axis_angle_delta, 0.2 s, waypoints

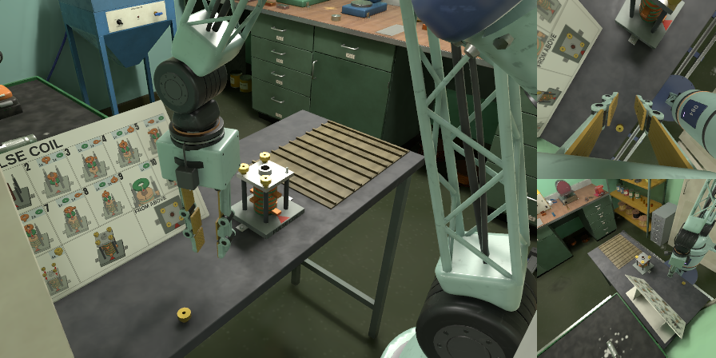R 511 -2 96, 0 -3 -100, -97 -23 0, 42. Base. Camera 57 509 693, 44 -71 -55, -85 -53 0

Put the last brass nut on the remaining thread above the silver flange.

position: -0.8 4.8 -2.0; rotation: 0.08 0.02 1.00 19.1
base: 0.0 0.0 0.0
